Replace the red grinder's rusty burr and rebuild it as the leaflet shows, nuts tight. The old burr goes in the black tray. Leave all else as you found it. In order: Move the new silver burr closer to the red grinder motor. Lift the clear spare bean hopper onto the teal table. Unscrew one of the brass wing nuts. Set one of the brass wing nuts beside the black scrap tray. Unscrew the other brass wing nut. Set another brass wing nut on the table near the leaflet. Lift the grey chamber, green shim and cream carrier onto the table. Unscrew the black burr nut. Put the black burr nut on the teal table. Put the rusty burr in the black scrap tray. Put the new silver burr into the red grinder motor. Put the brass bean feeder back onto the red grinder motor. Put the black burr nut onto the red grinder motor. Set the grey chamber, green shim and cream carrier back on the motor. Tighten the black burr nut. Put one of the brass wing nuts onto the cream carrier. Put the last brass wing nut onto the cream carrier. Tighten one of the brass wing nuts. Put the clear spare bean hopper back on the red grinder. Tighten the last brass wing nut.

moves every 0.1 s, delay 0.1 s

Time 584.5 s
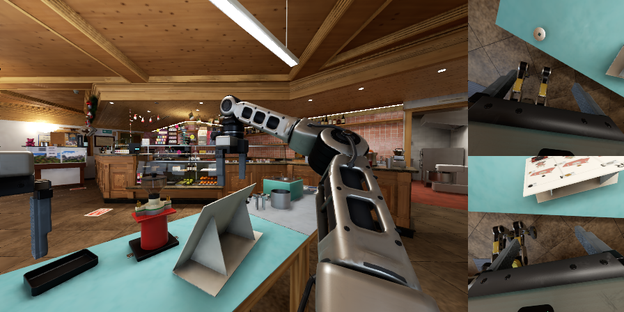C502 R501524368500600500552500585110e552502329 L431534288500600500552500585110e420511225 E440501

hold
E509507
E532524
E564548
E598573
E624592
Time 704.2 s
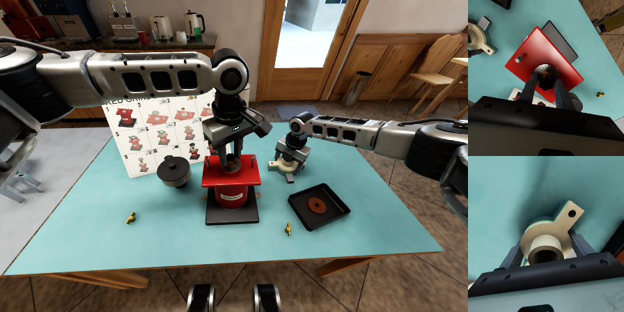C546 R556628354500600500573500431080e590548296 L499580322500600500417500444035e428524306 E500546

hold
hold
L500485500e502489499
R500498500 L500472500500497500500e502483498
R500487500 L500478500500482501500e501486498
R500472500 L500493500500466500500e501492499
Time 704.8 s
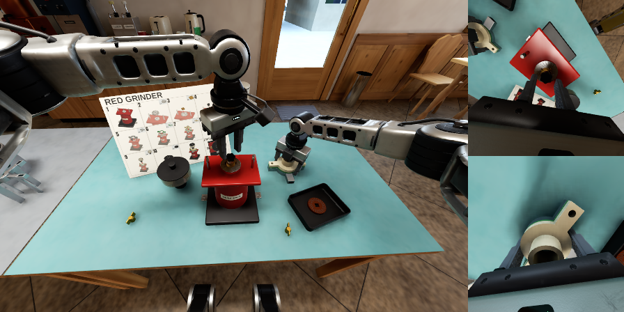C546 R556627354500600500573500431080e590548296 L499572322500600500420500440035e428520305 E500546

R500456501 L500499499500459500500
R500446500 L499500499500458500500
R500442500 L500500499500458500500
R500443500 L500500500500458500500e502494499
R500444500e503474499 L500500500500458500500
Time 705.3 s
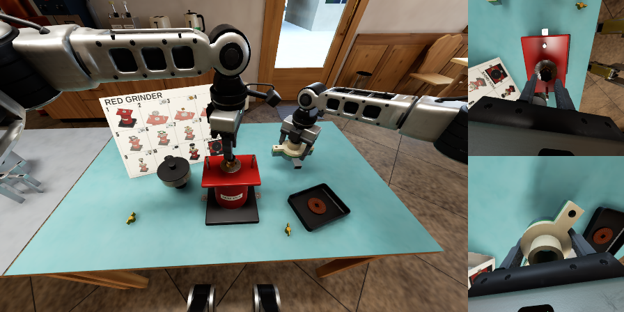C546 R556602354500600500573500431080e595537295 L499572322500600500484500401035e429518305 E500546

R498444500e500475500 L498499499500460500500
R494446497e498474500 L488500496500472500500
R487450493 L476500494500485500500
R474460485 L463499491500488500500
R462475478 L454500487500486500500
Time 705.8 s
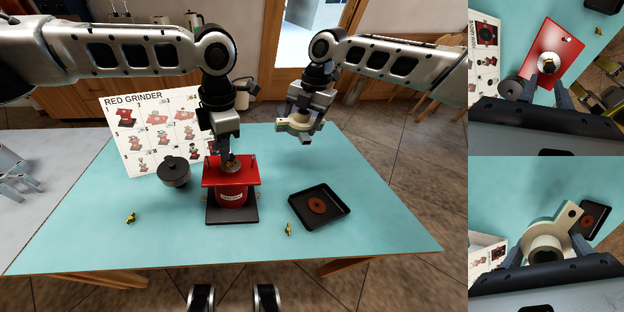C546 R552574352500600500573500431080e595524294 L492572321500600500536500407035e424515303 E500546

R456488474 L450500486500486500500
R453495473 L449500486499486500500e455500473
R453498473e481494509 L450500486499485500500e457499469
R453498473e479495509 L450500487500485501500
R453499473e476494509 L450500487500485501500
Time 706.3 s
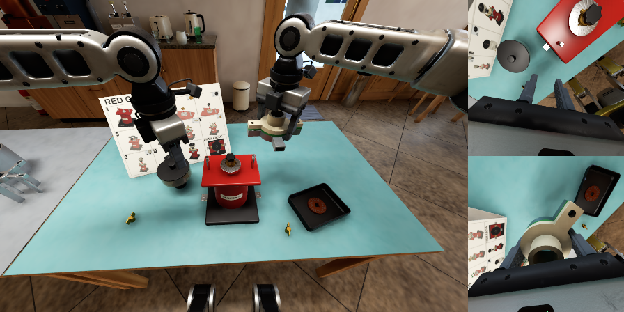C546 R527570338500600500572500431080e588520298 L465572314501600500561500420035e399515290 E500546

R454499472 L450500486500485500500
R454498473 L450501486499485500500
R456499474 L450502486499485501500
R467505481 L453507488500484501500
R481511488 L458513489500483500500
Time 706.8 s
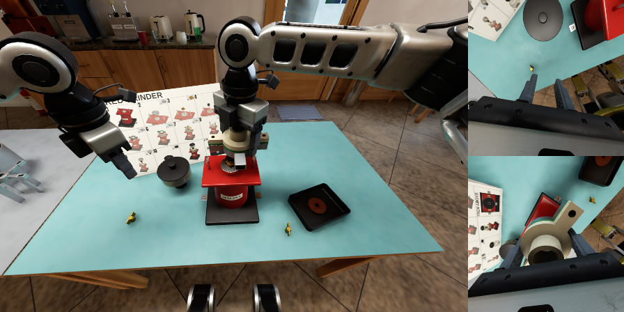C546 R502570324500600500573500431080e573518303 L437573307500600500581500441035e379521268 E500546

R492508495 L464521490499483500500
L470528492500484501500
L478536494500484501500
L486542496500483500500
L492547498500483500500
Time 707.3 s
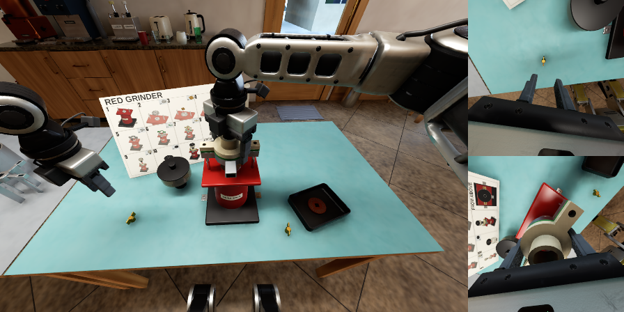C546 R499573322500600500573500431080e569520304 L421588303500600500595500469035e372529251 E500546

L496550499500484501500
L499551500500486501500
R500499500 L500548500501487500500e503506513
L500538499501489500500e503503511
L500525500501492500500
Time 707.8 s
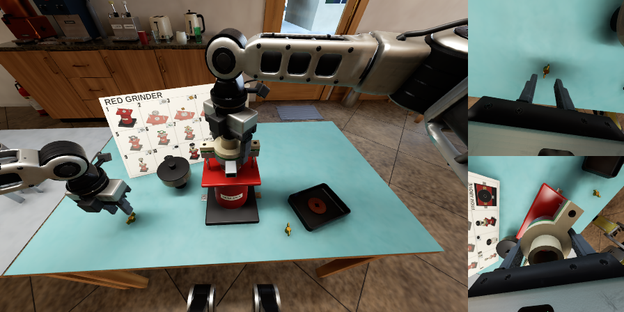C546 R499573322500600500573500431080e569520304 L419615302500600500600500497035e372534253 E500546

L501513500
L500504500500499500500
hold
hold
R501500500 L500508500500506499495
R501502500 L500516500500511499500
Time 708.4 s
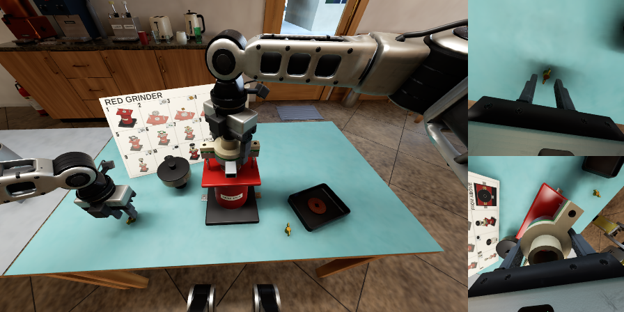C546 R499574322500600500573500431080e569520304 L419620302500600500600500502035e373535256 E500546

R500505500 L500518499500513500500
R500508500 L500516500500512500500
R500510500 L500510500500507500500
R500511500
R500511499 L500500500501501500500
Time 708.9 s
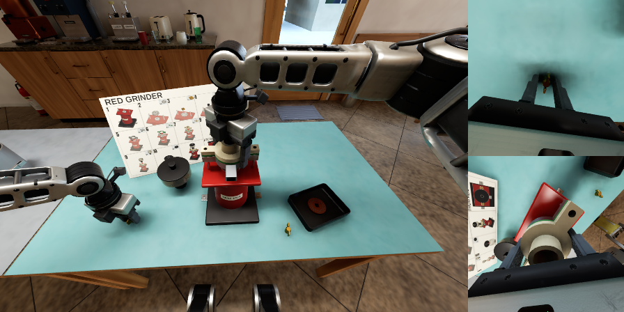C546 R499578323500600500573500431080e569522304 L419628302500600499599500483030e374537258 E500546

R500511499
R500511500 L500499500500500500500
R500511500
R500511500e501503500
R500509500e500502500 L500500500
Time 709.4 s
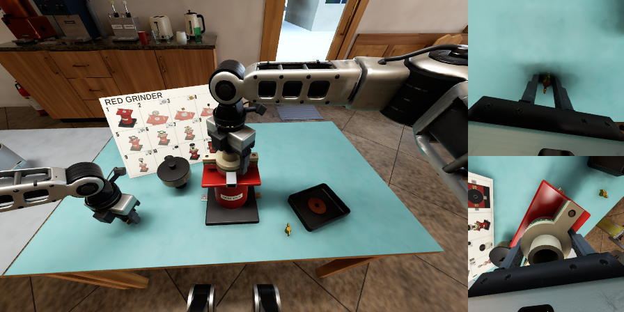C546 R499585322500600500573500431080e569526305 L419627302500600500598500482030e374537258 E500546

R500504500e500501500
hold
hold
hold
R500501500499500500516 L500500500500500500470
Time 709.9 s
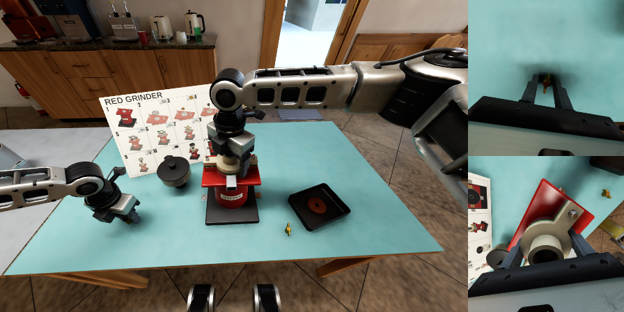C546 R499587323500600500573500431080e569526305 L419627302500600500598500483030e374537258 E500546

hold
hold
hold
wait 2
R500487500 L500487500
R500474500 L500473500
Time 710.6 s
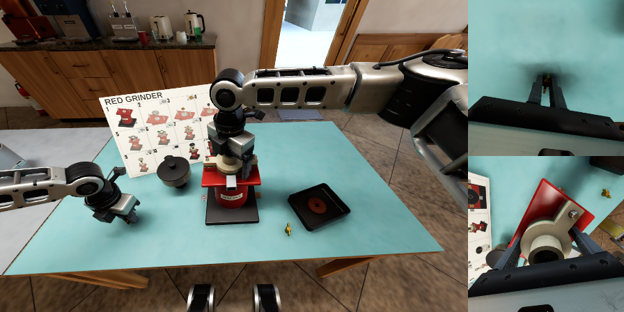C546 R499588323500600499573499431096e568526305 L419627302500600500598500483015e374537258 E500546

R501461499501499500500 L500459499500497500500
R504456497500498500500 L500451500500494500500
R517466488500494500500e518481493 L500447500500493500500
R532482479500490500500 L501447500499493500500
R541494473500489500500 L503447501499493500500
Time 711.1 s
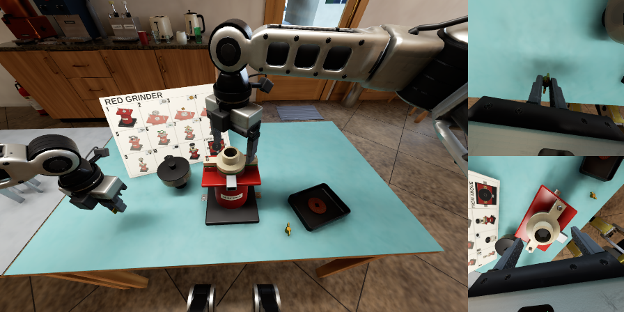C546 R502569320500600500576500435096e572517303 L419605302501600501599500489015e372533250 E500546

R542499471500489500500 L505447501499493500500
R542501470499489500500 L513450504500492500500e504486511
R543503470499489499500 L523454507500491501500
R543509471499488499500 L533463511499491501500
R540517473499486500500 L542474514499491500500
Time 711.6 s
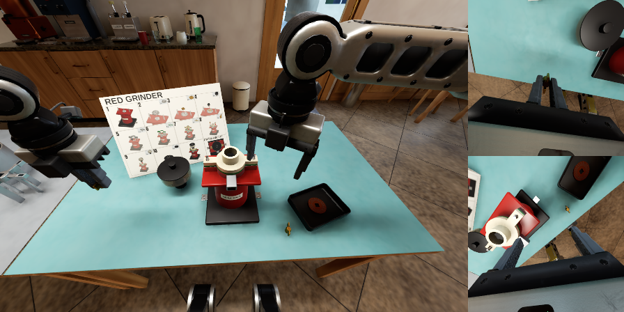C546 R525568304500600500588500452096e596518293 L425577304500600501600500504015e373526254 E500546

R534528477500485500500e535515473 L547485516500491499500
R528538481500485499500 L550493516500492499500
R518544487499486499500 L551498516500493500500
R510549493499488500500 L551500517501493500500
R504551497500489500500 L551501517501493499500e539488538
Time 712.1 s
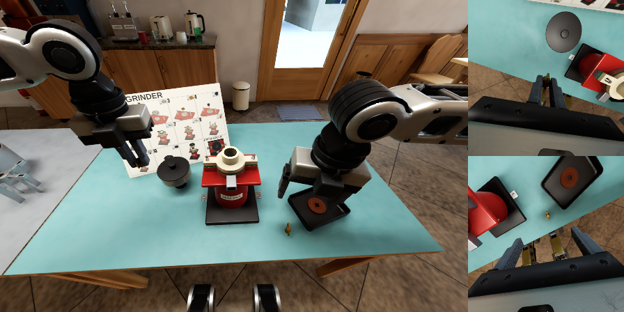C546 R541584293500600500597500477096e612528280 L450570312499600500598501520015e387517278 E500546

R501551499500489500500 L551500516500493499500e541489534
R500550500500489500500 L550500516500493499500e543492531
R500548500500490500500 L547501516500494499500
R499538500501492500500 L535506512501496500500
R500527500501494501500 L521512507501497500500
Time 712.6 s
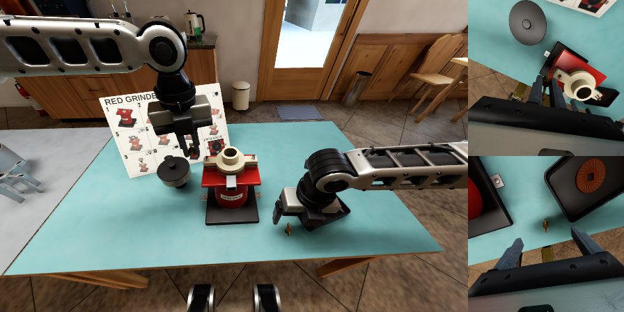C546 R542612292501600499600499497096e611541280 L478570320500600499595500532015e410512296 E500546

R500513500 L508509503
R500504500 L501503501
hold
hold
R500507500500506500460 L500502500
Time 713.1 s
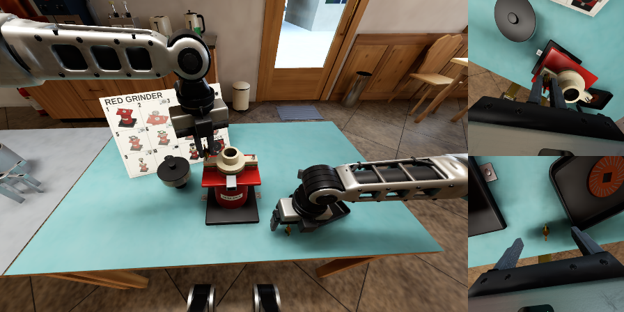C546 R542620292500600500600500503096e611545280 L483573322500600500594500535015e415513299 E500546

R500515500500512500460 L500505499
R500519500499514500460e496510501 L500508499
R499517500500513500475e496507502 L500509500500503500500
R499510500500508500500 L500506500500518500500
R500503499500503500500 L500502500500532500500
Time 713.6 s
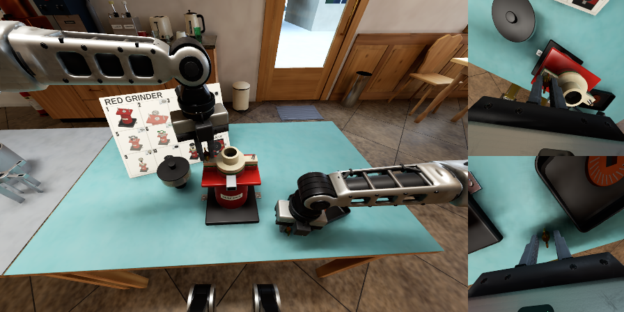C546 R542627292500600500599500484031e609549280 L483576322500600500594500533015e415515300 E500546

L499501500500524500500
L500501500500509500500
hold
hold
R500500500500500500470 L500501500500500500514
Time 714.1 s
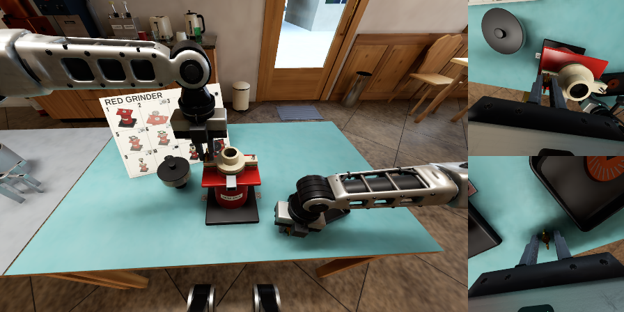C546 R542628292500600500598500481031e609549280 L483577322500600500600500502015e415517300 E500546

L500501500500500500511
hold
hold
hold
L500499497
L500498493
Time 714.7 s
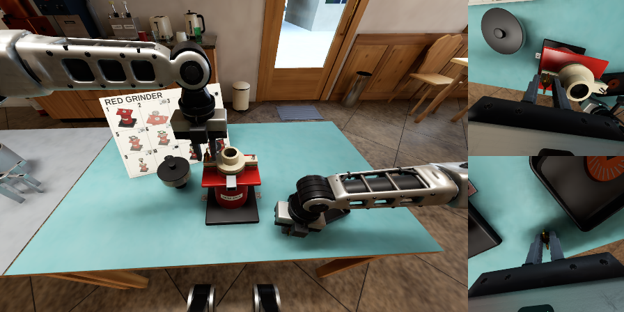C546 R542628292500600500598500481015e609549280 L483577322500600500600500502026e415517300 E500546

L500497484e498493497
L501496477
L501497483
hold
hold
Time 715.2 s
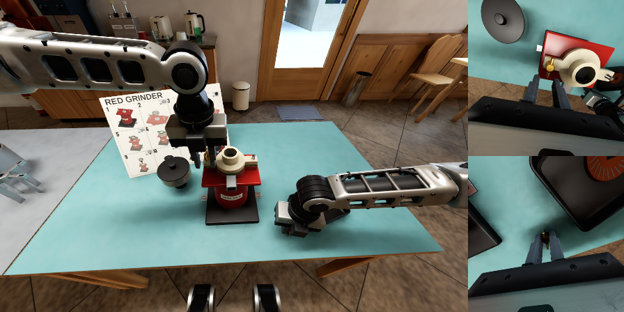C546 R542628292500600500598500481015e609549281 L483576314500600500600500502026e413514299 E500546

hold
L490500502500500500474
L482500506
L484500516
L492500525
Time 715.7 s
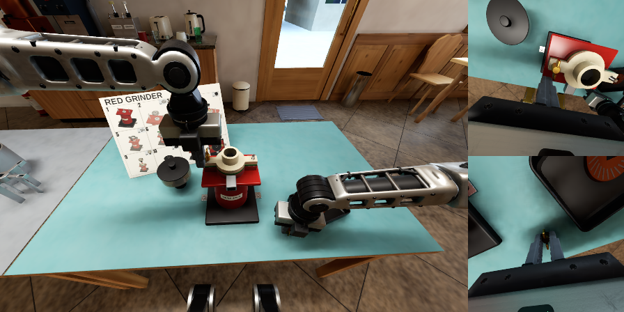C546 R542628292500600500598500481015e609549280 L480575315500600500600500502000e410515297 E500546

L499500526
L504500522
L511500514
L518500507
L521500502
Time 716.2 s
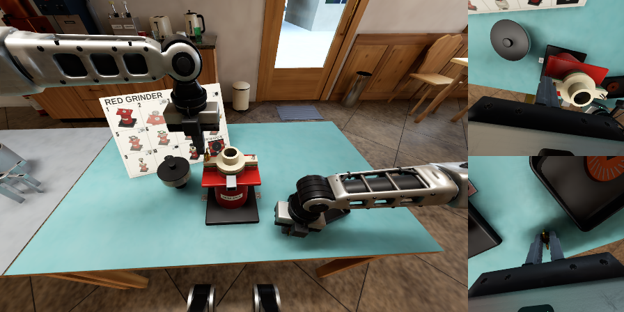C546 R542628292500600500598500481015e609549280 L480576326500600500600500502000e413517299 E500546

L521500498e517496506
L515500489
L507500482
L501500479
L497500480
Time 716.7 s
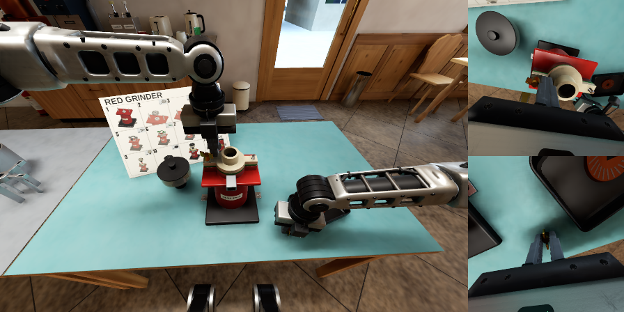C546 R542628292500600500598500481015e609549280 L488576323500600500600500502000e419515302 E500546

L490500486
L483500493
L479500498
L479500502
L485500510
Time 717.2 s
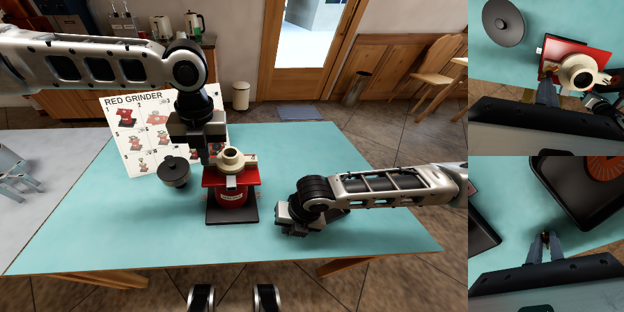C546 R542628292500600500598500481015e609549280 L482575317500600500600500502000e412515299 E500546

L493500518
L499500521e506498503
L503500520
L510500515
L517500507
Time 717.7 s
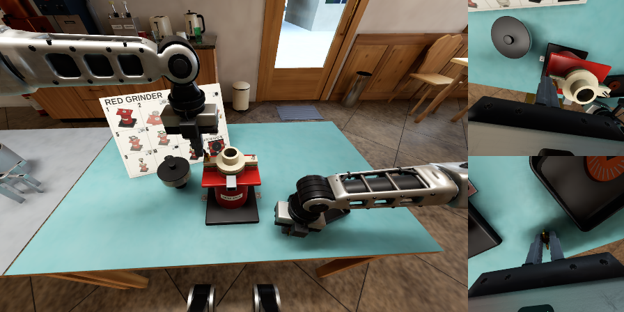C546 R542628292500600500598500481015e609549280 L479576325500600500600500502000e412516298 E500546

L521500502
L521500498
L515500489
L507500482
L501499479
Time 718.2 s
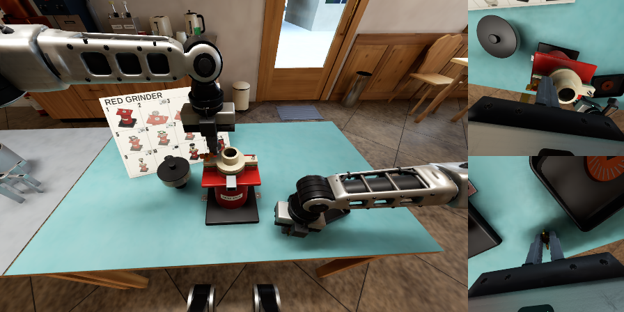C546 R542628292500600500598500481015e609549280 L488576325500600500600500502000e420516302 E500546

L497499480
L490500486
L483501493e484498492
L479500498
L479500502
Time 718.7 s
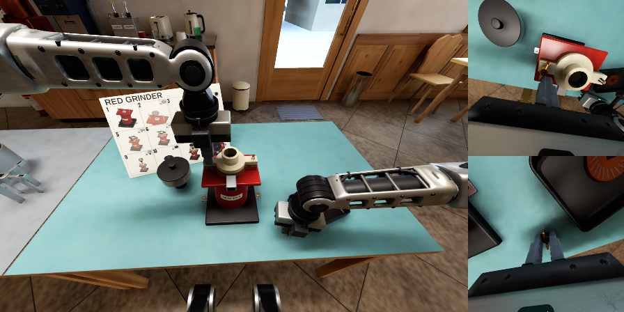C546 R542628292500600500598500481015e609549280 L484576317500600501600500502000e414515299 E500546

L485500510
L493500518
L499500521
L503500520
L510500514
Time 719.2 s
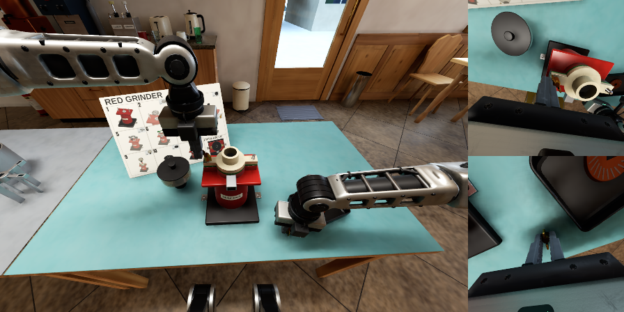C546 R542628292500600500598500481015e609549280 L478575323500600500600500502000e410516298 E500546

L517500508
L521500502
L521500498
L515500490e510495503
L507500483
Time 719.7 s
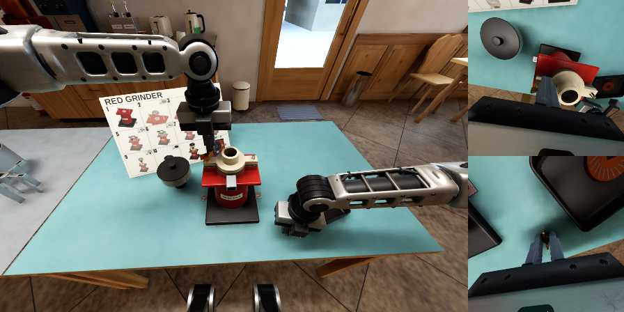C546 R542628292500600500598500481015e609549280 L487575326500600500600500502000e419516302 E500546

L502500479
L498500479
L489500485
L482500492
L479500498
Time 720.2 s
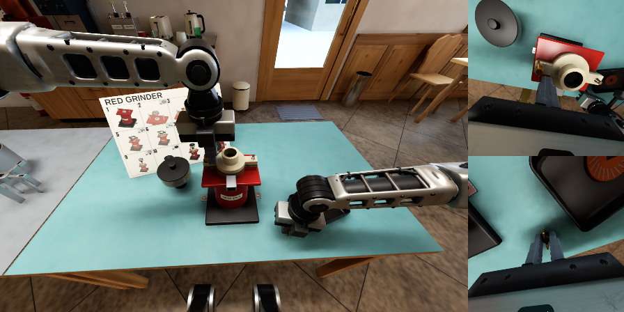C546 R542628292500600500598500481015e609549280 L486576317500600501600500502000e416515300 E500546

L480500503
L485500511
L492500517
L498500521
L503500521
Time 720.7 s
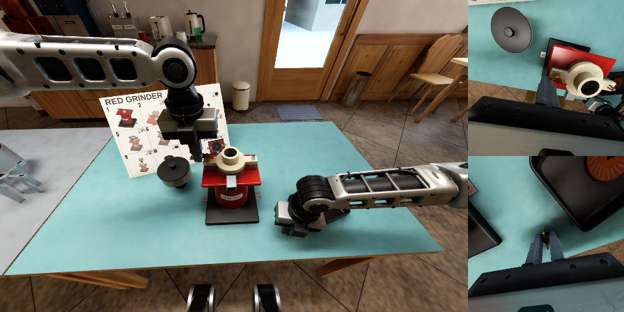C546 R542628292500600500598500481015e609549280 L478576321500600500600500502000e410516298 E500546

L511500515e515498507
L518500507e519496508
L521500501
L520500497
L514500490
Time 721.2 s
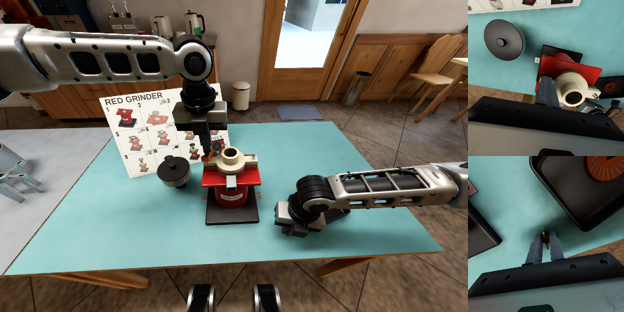C546 R542628292500600500598500481015e609549280 L484576327500600500600500502000e417516301 E500546

L508500483
L502500479
L497499479
L489499485
L483500493
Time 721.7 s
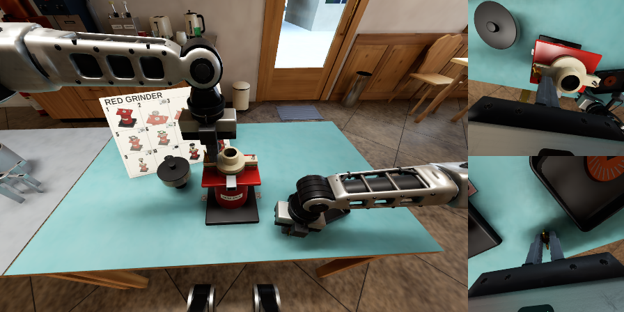C546 R542628292500600500598500481015e609549280 L488576318500600501600500502000e418515301 E500546

L479501499
L479500503e484498491
L485500510
L493500517
L499501521
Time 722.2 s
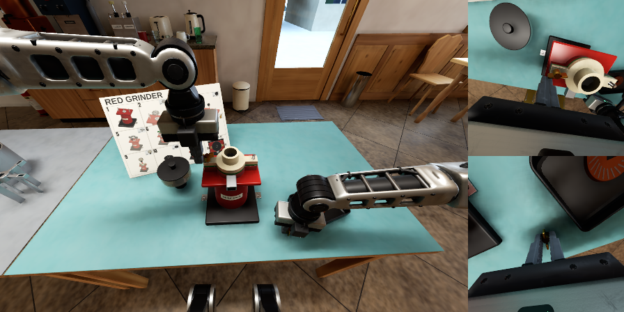C546 R542628292500600500598500481015e609549281 L479575319500600500600500502000e410515297 E500546

L501499520
L501491513
L501485504
L501489500
hold
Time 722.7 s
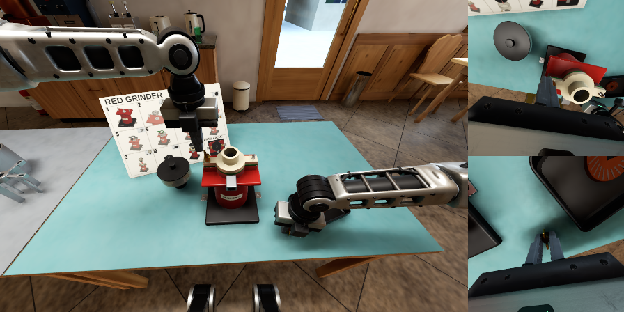C546 R542628292500600500598500481015e609549280 L478572326500600500600500502000e412515298 E500546

hold
L504500496500494500530
L509500492500489500500
L511500490500488500500
L510501490500489500500
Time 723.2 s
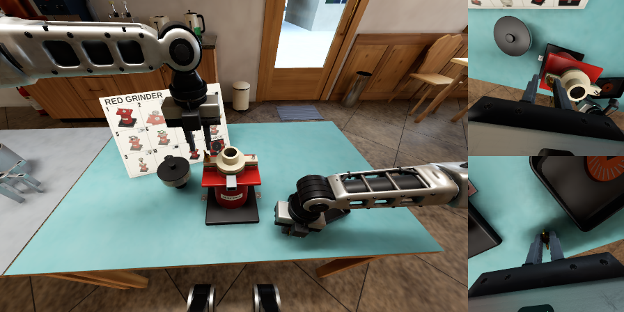C546 R542628292500600500598500481015e609549280 L480571324500600500599500510030e413514299 E500546

L507507494500493500500
L503513498
L500516500
L499514500
L500508500
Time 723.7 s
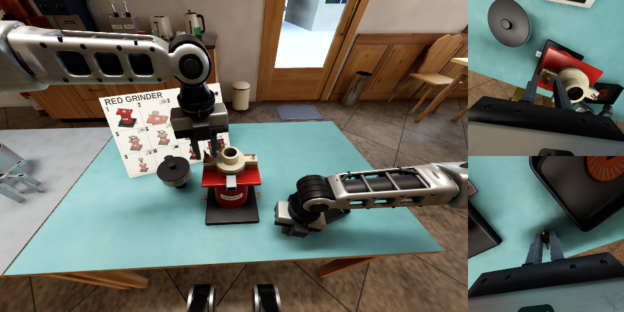C546 R542628292500600500598500481015e609549280 L483576322500600500598500521030e415515300 E500546

hold
L500500500
hold
L500500500500500500470
hold
hold
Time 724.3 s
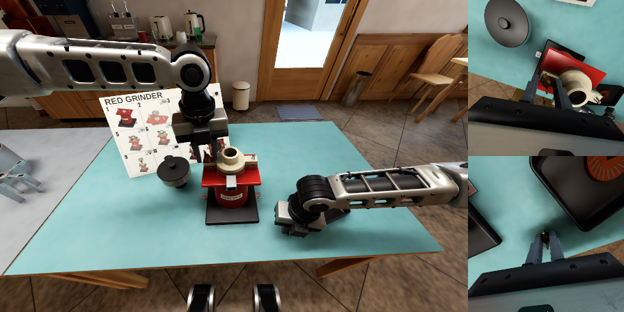C546 R542628292500600500598500481015e609549280 L483578322500600500598500521017e415516300 E500546

hold
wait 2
L499500500500519500500e501499500
L499500500500539500500
L500500500500547500500
L500500500500547500500e501503501
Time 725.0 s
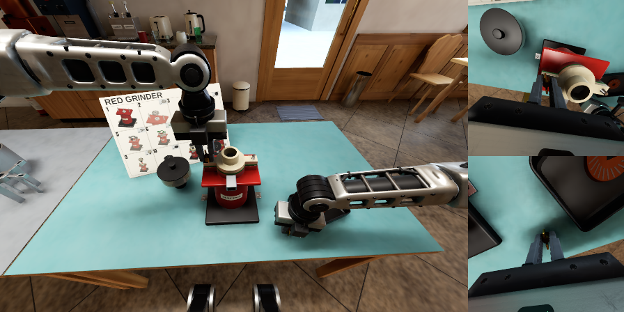C546 R542628292500600500598500481015e609549280 L483578322500600500600500493014e414517300 E500546

L500500500500548500500
L500500500500548500500
L500500499500548500500
L500500499500546500500e499502500
L500500499500531500500
